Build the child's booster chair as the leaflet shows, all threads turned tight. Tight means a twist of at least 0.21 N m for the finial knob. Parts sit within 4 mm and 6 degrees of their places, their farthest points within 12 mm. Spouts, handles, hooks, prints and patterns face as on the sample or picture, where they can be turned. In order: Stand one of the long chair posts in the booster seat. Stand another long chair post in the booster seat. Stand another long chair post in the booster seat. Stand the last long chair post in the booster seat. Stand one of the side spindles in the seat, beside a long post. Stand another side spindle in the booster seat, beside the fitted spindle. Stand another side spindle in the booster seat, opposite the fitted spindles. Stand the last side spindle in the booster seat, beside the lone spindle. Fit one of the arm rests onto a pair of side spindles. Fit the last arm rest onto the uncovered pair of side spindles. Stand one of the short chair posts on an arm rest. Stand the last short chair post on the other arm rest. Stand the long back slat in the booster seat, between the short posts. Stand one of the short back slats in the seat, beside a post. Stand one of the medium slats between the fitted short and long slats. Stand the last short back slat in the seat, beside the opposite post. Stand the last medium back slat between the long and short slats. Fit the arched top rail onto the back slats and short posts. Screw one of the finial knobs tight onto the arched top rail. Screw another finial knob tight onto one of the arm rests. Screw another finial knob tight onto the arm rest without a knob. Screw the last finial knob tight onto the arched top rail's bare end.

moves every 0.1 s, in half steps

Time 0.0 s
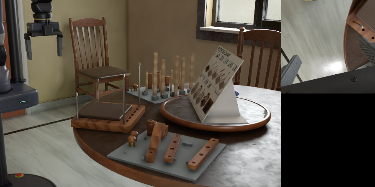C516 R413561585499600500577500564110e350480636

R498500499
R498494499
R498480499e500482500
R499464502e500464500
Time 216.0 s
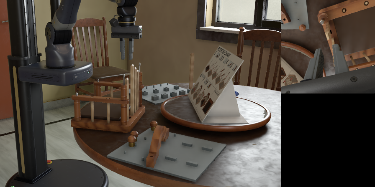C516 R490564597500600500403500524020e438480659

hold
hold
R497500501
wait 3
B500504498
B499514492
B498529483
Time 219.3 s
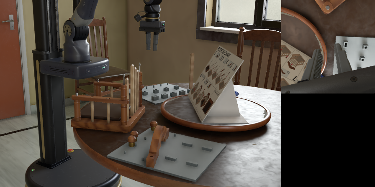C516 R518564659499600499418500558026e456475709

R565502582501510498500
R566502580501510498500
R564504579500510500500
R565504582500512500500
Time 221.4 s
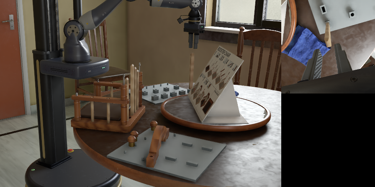C516 R573571726499600500441500581026e490499734

hold
R497498498
R495496497
hold
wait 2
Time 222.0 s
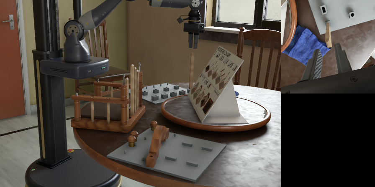C516 R573571726499600500441500581026e490499734

R496516500
R496534500499502497500
R496546500
R496548500
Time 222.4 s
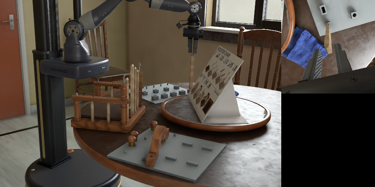C516 R572579726500600499441500581026e490499734

R498544499500500500500
R498532499
R497518498
hold
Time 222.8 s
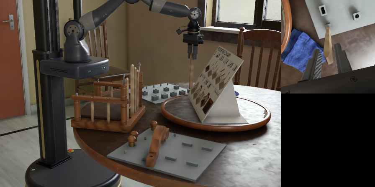C516 R572586726500600499441500581026e492502734

hold
R497496501500500500474
hold
hold
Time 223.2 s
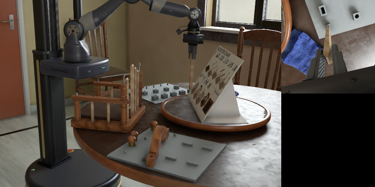C516 R572585726499600499441500581012e492502734

hold
hold
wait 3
R498480499
R497460498
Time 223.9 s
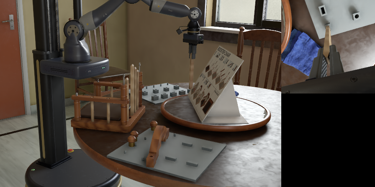C516 R573584726499600499441500581009e492501734

R493444493
R487440483500498500500
R474450458500492500500
R461468434500488500500
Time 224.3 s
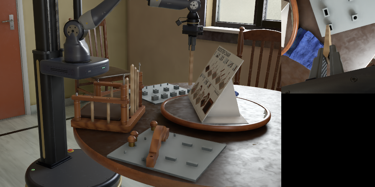C516 R570573721500600499439500579009e488496732

R451482416500486500500
R444490407500484500500
R442492403500484500500
R442492403500484500500
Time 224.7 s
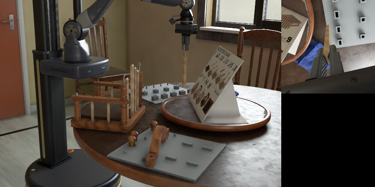C516 R559570702500600500431500572009e480489723

R442492403500484500500
R440492402497484501500
R442494403497484501500
R442492403500484500500
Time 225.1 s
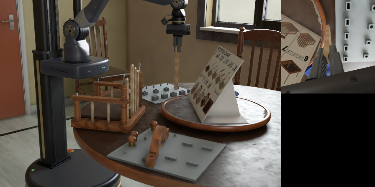C516 R547569681500600499422500563009e473485715

R442492403500484500500
R442492403500484500500
R442494403500482500500
R441494401500482500500
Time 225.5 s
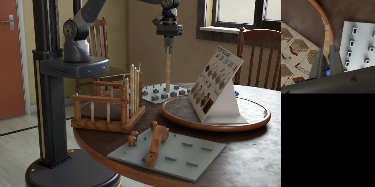C516 R534568660500600500415500552009e468485705

R442494403497484501500
R443492406497484501500
R444492404500484500500
R444492404500484500500
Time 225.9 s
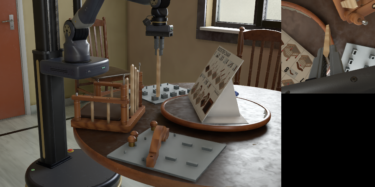C516 R522567638500600500409500541009e463488695

R443494406500484500500
R443494406497484501500
R444498412497486501500
R446502424500488500500
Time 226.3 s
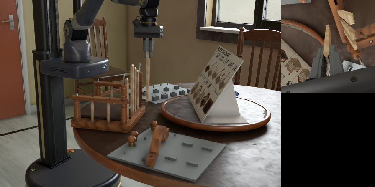C516 R510566618500600500405500530009e459494684

R446510439500490500500
R448518454500492500500
R450526474
R452532487
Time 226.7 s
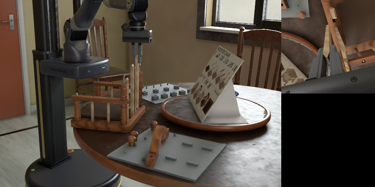C516 R499570607500600501403500524009e455498678

R461528495
R471520498
R484510499
hold
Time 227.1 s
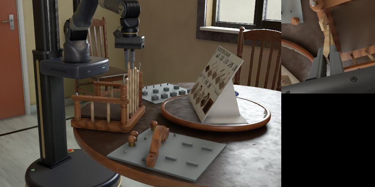C516 R493575606500600500403500524009e452496677

hold
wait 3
R500498504
hold
hold
